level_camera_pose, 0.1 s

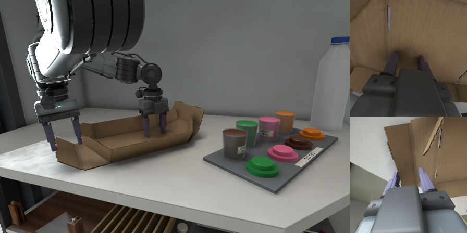R -309 213 532, 5 100 4, 85 -6 52, 54. L -79 250 703, 1 100 0, -86 0 -51, 53. Base. Camera 265, -1 27 96, 100 3 0
R423553383505600504585494552054 L480563426501600500414500449053 B500500500

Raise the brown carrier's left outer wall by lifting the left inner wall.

R428551385507600504585492552053 L479566426500600500414500449053
